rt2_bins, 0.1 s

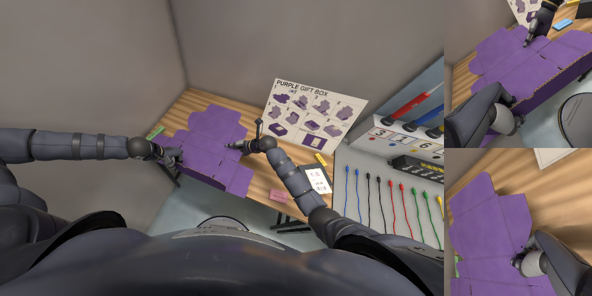R 512 12 87, -1 95 -32, 50 -27 -82, 0, tips 19 42 123, 22 55 127, 7 50 124, -12 45 119, -27 48 109. L 368 220 113, -28 -7 -96, -88 42 23, 0, tips 15 -34 123, 21 -46 124, 5 -44 122, -12 -47 122, -28 -49 109. Base. Head 5 59. Camera 118 6 723, 52 4 -86, 9 -100 0

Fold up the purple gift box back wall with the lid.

0 126 129 126 120 106 129 255 128 128 128 128 128 128 128 128 128 128 127 127 128 128 128 128 128 117 128 127 128 255 128 128 128 128 128 128 128 128 128 128 128 128 128 128 128 128 128 128 128 128
